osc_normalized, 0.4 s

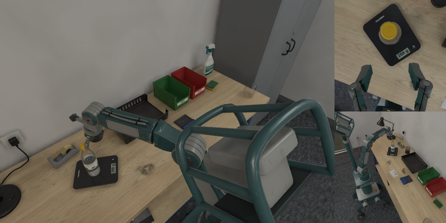R 554 259 284, 31 15 -94, 44 -90 0, 52. Base. Camera -91 416 996, 54 -50 -68, -68 -73 0

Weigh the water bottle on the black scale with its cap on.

[-0.215, -0.102, 0.074, 0.000, 0.000, 0.000, -0.48, 0.000, 0.000, 0.000]
